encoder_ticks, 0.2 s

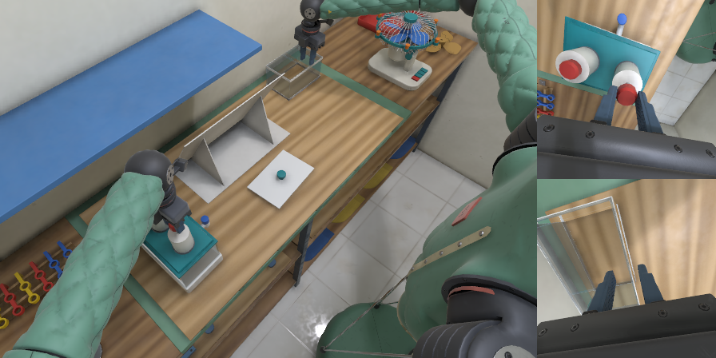R joints 93 64 -109 82 -86 74 -63, 823 -605 155, 0 0 -100, -99 16 0, 34. L joints 105 54 -110 118 93 -79 150, 685 246 271, 0 0 -100, -100 2 0, 29. Torso joints 774. Base. Camera 278 432 1021, 33 -46 -82, -82 -57 0
3109,2772,805,2979,1066,2885,1329,34,3240,2664,795,3386,3111,1153,3760,29,774,0,0,2048

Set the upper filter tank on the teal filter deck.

3107,2772,805,2978,1065,2883,1330,34,3239,2665,794,3386,3110,1155,3760,18,774,0,0,2048
